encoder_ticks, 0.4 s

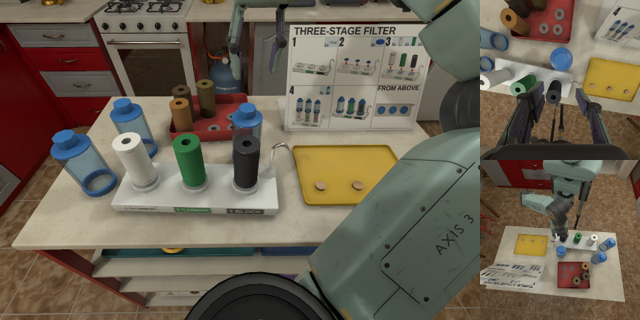R joints 47 119 -55 93 -54 115 -138, 616 76 297, 2 4 -100, 39 -92 -3, 56. Torso joints 605. Base. Head 13 48. Camera 233 17 473, 65 15 -74, 22 -98 0
2579,3405,1418,3110,1431,3362,482,56,605,0,0,2048,2192,2594

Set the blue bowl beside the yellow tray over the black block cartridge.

2530,3363,1304,3128,1358,3294,478,56,605,0,0,2048,2190,2593
